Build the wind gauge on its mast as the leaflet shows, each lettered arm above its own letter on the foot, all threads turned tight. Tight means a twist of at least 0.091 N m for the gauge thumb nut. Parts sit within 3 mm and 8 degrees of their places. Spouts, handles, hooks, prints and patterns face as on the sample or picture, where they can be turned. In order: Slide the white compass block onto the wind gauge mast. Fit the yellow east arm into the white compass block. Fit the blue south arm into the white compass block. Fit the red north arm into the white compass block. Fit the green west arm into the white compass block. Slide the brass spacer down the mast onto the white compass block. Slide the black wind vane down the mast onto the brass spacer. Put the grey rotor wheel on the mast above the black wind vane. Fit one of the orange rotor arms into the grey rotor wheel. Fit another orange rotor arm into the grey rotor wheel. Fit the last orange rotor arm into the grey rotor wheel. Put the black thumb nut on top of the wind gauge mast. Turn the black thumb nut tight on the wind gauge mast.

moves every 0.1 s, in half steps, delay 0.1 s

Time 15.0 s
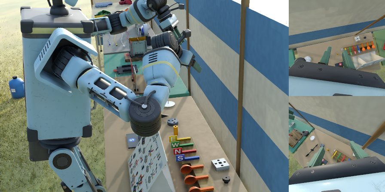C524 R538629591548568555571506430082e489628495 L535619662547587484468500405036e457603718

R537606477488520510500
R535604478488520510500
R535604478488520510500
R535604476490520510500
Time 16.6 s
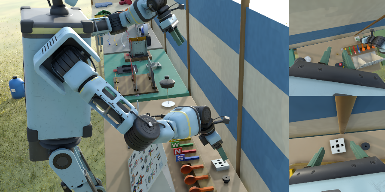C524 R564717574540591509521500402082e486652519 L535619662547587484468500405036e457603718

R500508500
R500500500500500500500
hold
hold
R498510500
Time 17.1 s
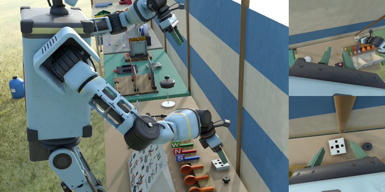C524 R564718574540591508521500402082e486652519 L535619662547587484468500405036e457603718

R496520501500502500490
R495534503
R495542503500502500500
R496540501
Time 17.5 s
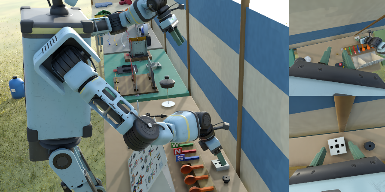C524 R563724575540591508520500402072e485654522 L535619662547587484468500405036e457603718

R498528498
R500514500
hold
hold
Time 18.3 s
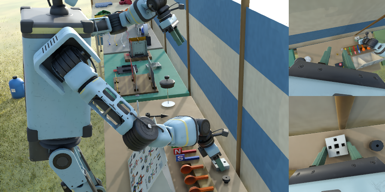C524 R563729575540591508519500402057e484656524 L535619662547587484468500405036e457603718

hold
R502498500500500500493
R502498500500500500504
R500500500
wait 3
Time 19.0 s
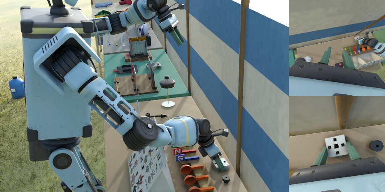C524 R563729575540591508519500402057e484655524 L535619662547587484468500405036e457603718

R500484500500498500500
R497466505500494500500
R486444520500484500500
R473432535500472500500
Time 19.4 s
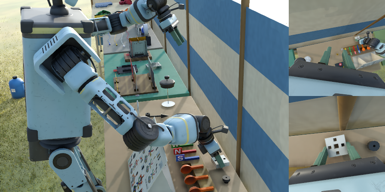C524 R562722576540591510525500403057e485654520 L535619662547587484468500405036e457603718

R462430548500464500500
R452436556500462502500
R445440560500462502500
R443442560500460500500
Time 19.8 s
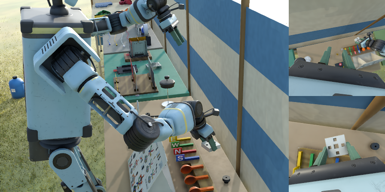C524 R552708588535591520550499414057e486650516 L535619662547587484468500405036e457603718

R439446559500460500500
R436446557500462502500
R432448554502462502500
R429450551502462502500
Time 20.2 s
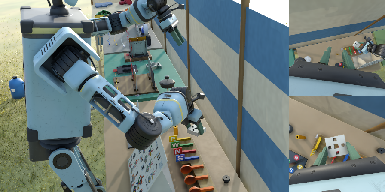C524 R538696600528591529574500432057e488648515 L535619662547587484468500405036e457603718

R425454548500462500500
R422454546500460500500
R418456541500460502500
R419456539500462500500
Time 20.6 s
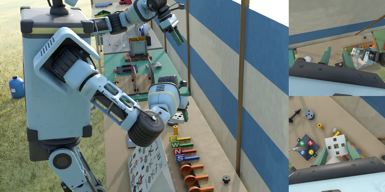C524 R521686610518592536590500457057e490646517 L535619662547587484468500405036e457603718

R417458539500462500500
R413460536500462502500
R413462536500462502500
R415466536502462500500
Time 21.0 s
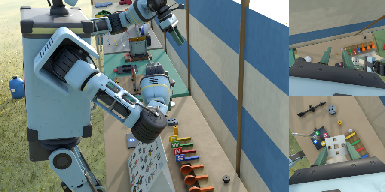C524 R502677618507592539599500484057e493646522 L535619662547587484468500405036e457603718

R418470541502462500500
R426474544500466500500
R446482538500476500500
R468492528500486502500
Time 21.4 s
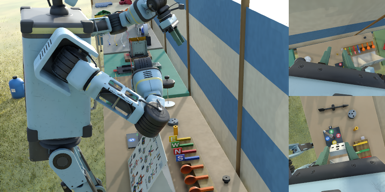C524 R487672627497592540600499508051e495646532 L535619662547587484468500405036e457603718

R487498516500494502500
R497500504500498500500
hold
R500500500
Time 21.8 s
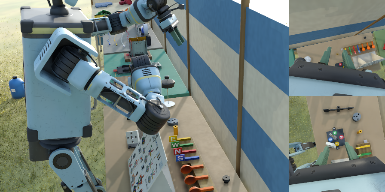C524 R485672629496592540599500511051e496646534 L535619662547587484468500405036e457603718

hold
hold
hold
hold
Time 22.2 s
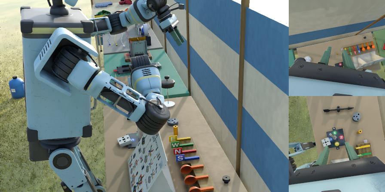C524 R485672629496592540599500511051e496646534 L535619662547587484468500405036e457603718

hold
R493508495500498500530
R484516487502498500500
R470532476504496501500
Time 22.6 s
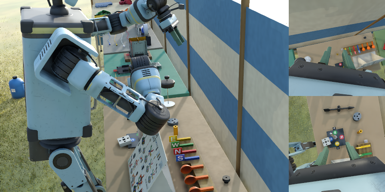C524 R483673628495591540599500512070e495647533 L535619662547587484468500405036e457603718

R457548469504494501500
R448562473506492501500
R444572483506492501500
R445578499506492501500
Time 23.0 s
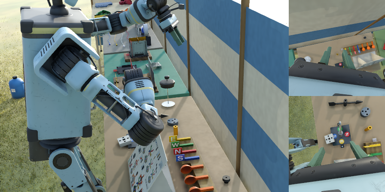C524 R473686622492590543598500517081e487653524 L535619661547587484468500405036e457603718

R450578517506492501500
R455576532506490501500
R461574543506490501500
R471572543506492501500
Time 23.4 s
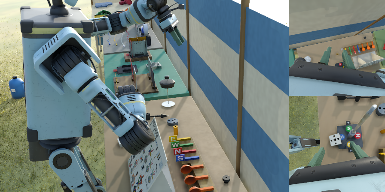C524 R463703628488588547597500524081e479661527 L535619662547587484468500405036e457603718

R478566537504494501500
R487552522
R496532509502498500500
R498516502
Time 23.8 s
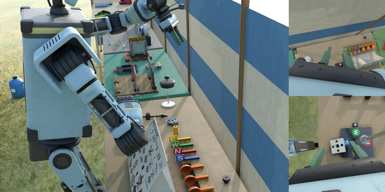C524 R460715634486587548596500527081e475664531 L535619662547587484468500405036e457603718

hold
hold
hold
hold
R500504500501502496500
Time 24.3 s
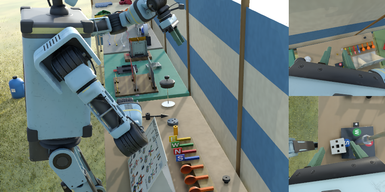C524 R460715634486587548596500527081e475665531 L535619662547587484468500405036e457603718

R498510500502502492500
R496520501501504486500
R496530501500504482490
R496540499499504484500
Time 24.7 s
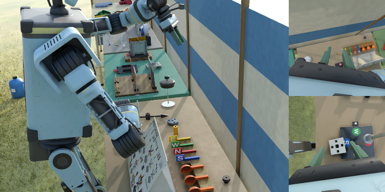C524 R460720634496587549596491525080e471667531 L535619662547587484468500405036e457603718

R502544500500502490500
R504538501
R504526499500500498500
R502514498
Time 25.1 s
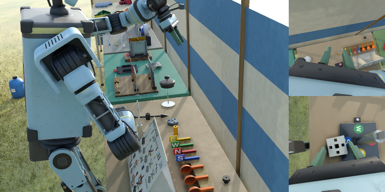C524 R460728634500587549596486524071e468669531 L535619662547587484468500405036e457603718

R500504500
hold
R500500500500500500479
hold
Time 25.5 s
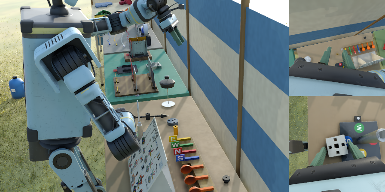C524 R460728634501587549596486524067e468669531 L535619662547587484468500405036e457603718

R500500500
hold
hold
R500500500500500500492
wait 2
R504486501
R506470501500502500500
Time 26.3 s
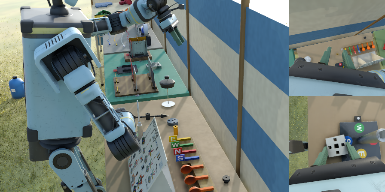C524 R460728634500587549596486524057e468669531 L535619662547587484468500405036e457603718

R506444499501504504500
R505424497501506506500
R503408495501506506500e529482498
R503400496501506506500
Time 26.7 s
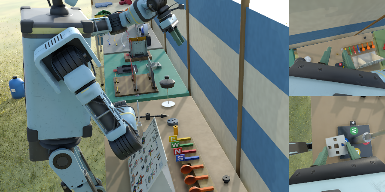C524 R461714633500587549597489521057e472666530 L535619662547587484468500405036e457603718

R505400495500506508500
R507400495498506508500
R509400498498508508500
R512402500500508508500
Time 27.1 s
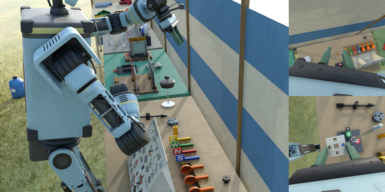C524 R462692632497587549598494517057e479662533 L535619662547587484468500405036e457603718

R520410504500506508500
R527420507501506506500
R526446511499504504500
R522472511499502504500
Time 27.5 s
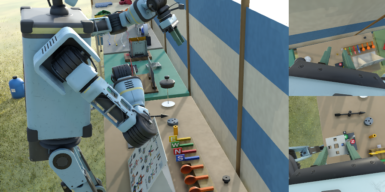C524 R467674633495587550599499511057e485658538 L535619662547587484468500405036e457603718

R513490507
hold
R502500500
hold
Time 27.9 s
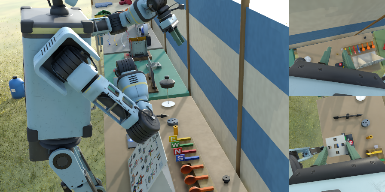C524 R469671634494587549599500511057e486657539 L535619662547587484468500405036e457603718

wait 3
R511500506
R526502513
R539502520500502500500
R543502521
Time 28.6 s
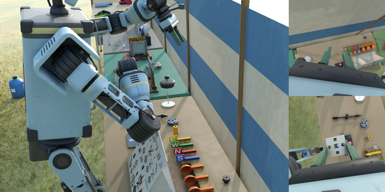C524 R473672636494587549599501511057e488656540 L535619662547587484468500405036e457603718

R535506517
R522514511
R511518504
R502522500
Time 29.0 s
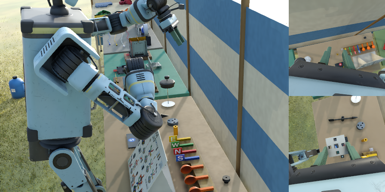C524 R479674640494587549599501510057e488655541 L535619662547587484468500405036e457603718

R500528500
R500540500
R500560500
R498578500
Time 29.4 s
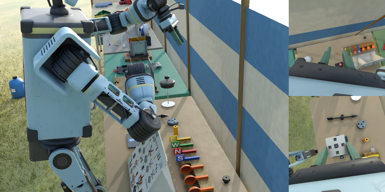C524 R480681640495587550599500510057e485658539 L535619662547587484468500405036e457603718

R498586500
R500582500500500500500
R500564500
R500542500
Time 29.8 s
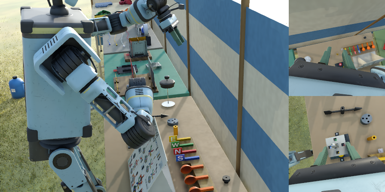C524 R479699640494587549599501510057e480662536 L535619662547587484468500405036e457603718

R498522500
hold
hold
hold
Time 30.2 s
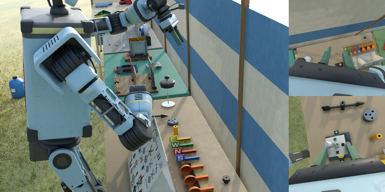C524 R479703640494587549599501510057e479663536 L535619662547587484468500405036e457603718

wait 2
R500504500
R500508500
R500512500
R500512500
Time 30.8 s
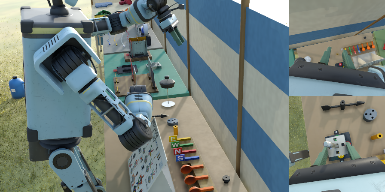C524 R480705640495587549599500510057e479663536 L535619662547587484468500405036e457603718

R500512500
R500512500
R500512500
R500510500
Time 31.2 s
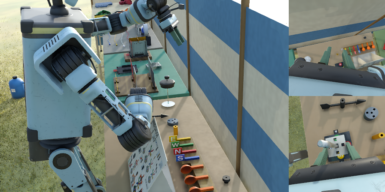C524 R480707640494587549599501510057e478663536 L535619662547587484468500405036e457603718

R500510500
R500512500
R500516500
R500500500
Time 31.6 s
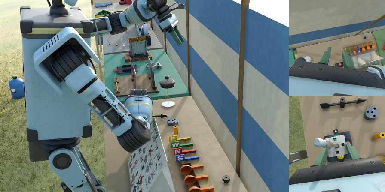C524 R480708640495586550599500510057e478663536 L535619661547587484468500405036e457603718

hold
hold
hold
hold
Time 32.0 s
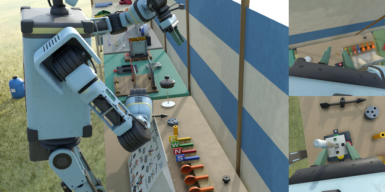C524 R480708640494587549599501510057e478664536 L535619662547587484468500405036e457603718

R500500500500500500516
hold
L500500500
hold
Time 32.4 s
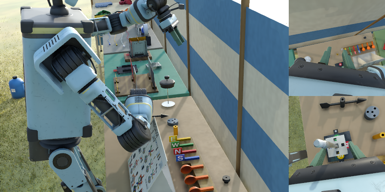C524 R480708640494587549599501510073e478664536 L535619662547587484468500405036e457603718

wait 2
Re508494500
R500500502e531476498
Re551458500
R500500500e556450503
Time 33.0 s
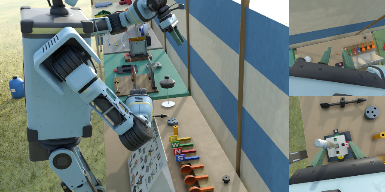C524 R480708640495587550600500510073e484659536 L535619662547587484468500405036e457603718

Re554448505
Re553446511
R500500500500498500500e550444514
Re546442517
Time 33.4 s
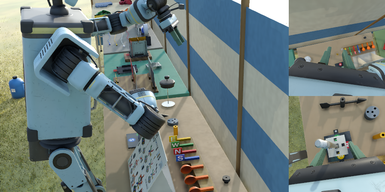C524 R480708640495587550600500510073e495647538 L535619662547587484468500405036e457603718

R500500500e542440523
Re540440526
R498502498e535440529
Re530440533
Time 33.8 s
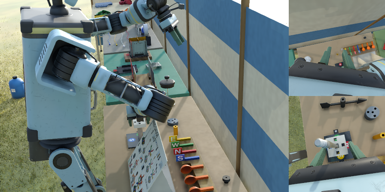C524 R480708640495587550600500510073e504635544 L535619662547587484468500405036e457603718

Re528440536
Re523442539
Re517448536
R500498500
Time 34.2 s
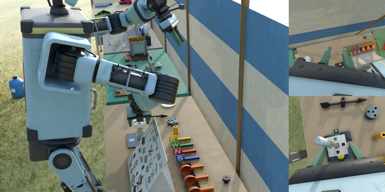C524 R480708640495587550600500510073e508622551 L535619662547587484468500405036e457603718

hold
hold
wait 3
R500498498
R502488492
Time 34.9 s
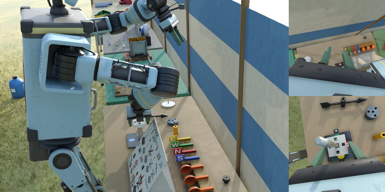C524 R480708640495587550600500510073e509621552 L535619662547587484468500405036e457603718

R505476485500504500500
R516468479498514502500e507480473
R531466476498526502500e507484467
R541474478496534499500e502494468
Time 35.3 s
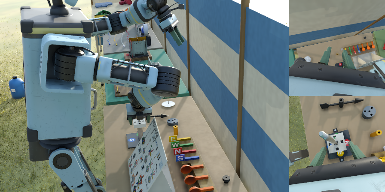C524 R482702636498587549600501503073e510618546 L535619662547587484468500405036e457603718

R544486482496536499500e499504473
R548492485496538501500e498506479
R550496485496538501463e497506483
R552498486496538501500e496506487
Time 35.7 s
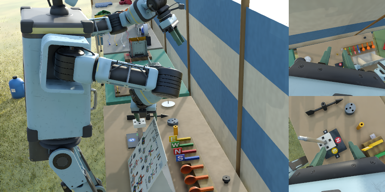C524 R492699632511589545597501475073e510619541 L535619662547587484468500405036e457603718

R551500488496536501500e498506491
R551502488496536501500e499506496
R551502488498538502500e498506498
R553502490498538502500
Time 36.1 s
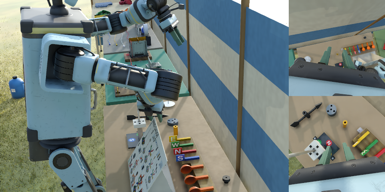C524 R503699629521590538586501450036e509620540 L535619662547587484468500405036e457603718

R553504488496538501500
R551504490496536501500
R551506490498536502500
R551508490498538502500
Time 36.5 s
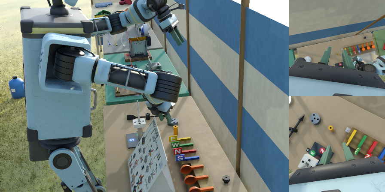C524 R514700627530591529569501427036e509622541 L535619662547587484468500405036e457603718

R551508490498538502500e500504512
R551508490497536504500e499502516
R551510490497536504500e499506516
R549514491498538502500e496510518
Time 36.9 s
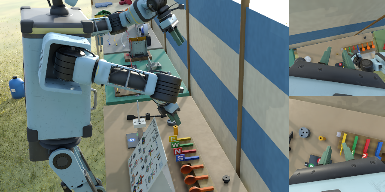C524 R526702624534592518546500411036e508623544 L535619662547587484468500405036e457603718

R545520491500538502500
R542522492499534504500
R534528493499532504500
R521530496500522502500
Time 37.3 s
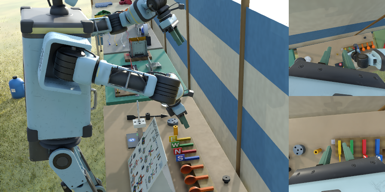C524 R535706622535593508520501402036e507627548 L535619662547587484468500405036e457603718

R511530498498510500500
R504518501
hold
hold
